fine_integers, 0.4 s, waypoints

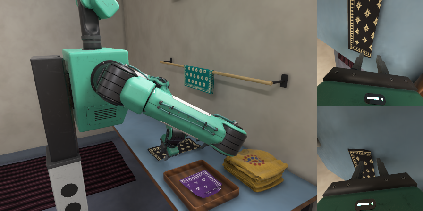R 590 -43 46, -1 57 -82, -1 -82 -57, 40. L 351 -43 46, -1 56 -83, -1 -83 -56, 40. Base. Camera -109 -902 637, 43 85 -31, 89 -46 -3
59018,-4271,4563,-25399,96,117,3986,35109,-4300,4566,-25425,128,178,4000,0,0,0

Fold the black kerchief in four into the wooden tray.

59025,-4569,4680,-25418,73,124,3986,35112,-4595,4617,-25426,131,169,4000,4,13,0
